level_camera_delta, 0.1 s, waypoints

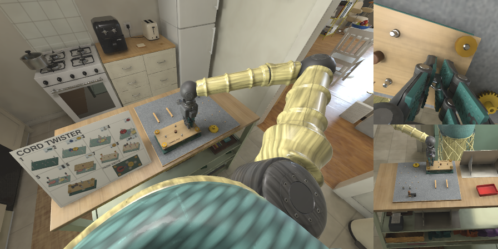R 12 604 518, 0 100 -1, 86 0 50, 10. Base. Head -36 50. Camera 1594, 0 76 65, 100 0 0

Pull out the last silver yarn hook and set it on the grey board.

R500485500501499500490 B500500500 E502499
